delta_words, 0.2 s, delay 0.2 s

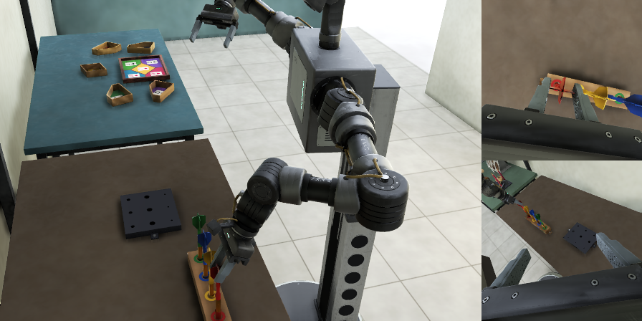R -89 542 1551, -32 61 -73, -91 1 41, 110. L -39 877 874, -43 89 -13, -28 0 96, 36. Base. Camera 1077, 1 54 84, 100 -2 0

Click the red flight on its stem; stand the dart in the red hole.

R right 0 L down 11 close 36 B500500500
